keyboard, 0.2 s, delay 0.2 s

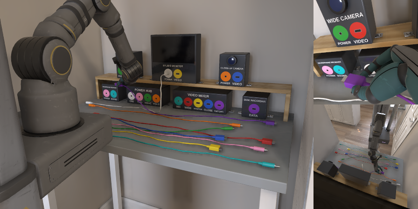R -171 239 1176, -69 53 49, 59 2 81, 8, tips 13 25 104, 13 53 105, 6 38 52. Base. Camera 363, -1 28 96, 100 3 0

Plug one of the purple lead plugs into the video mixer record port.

> d33 r19 s14 i1 e7 j1 x8 thumb -1 -7 4 index -1 6 3
